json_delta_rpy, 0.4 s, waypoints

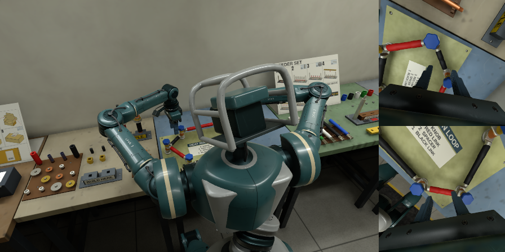R 340 -145 117, 0 0 -100, 89 -46 0, 45. L 485 128 119, 0 0 -100, 98 19 0, 45. Base. Camera -394 220 822, 77 -15 -62, -23 -97 -6

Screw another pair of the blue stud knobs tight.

{"right": {"position": {"x": 16.6, "y": -21.3, "z": 1.4}, "rotation": {"roll": -0.1, "pitch": 0.1, "yaw": 54.0}}, "left": {"position": {"x": -15.0, "y": 16.8, "z": 1.5}, "rotation": {"roll": -0.1, "pitch": 0.0, "yaw": 51.9}}}
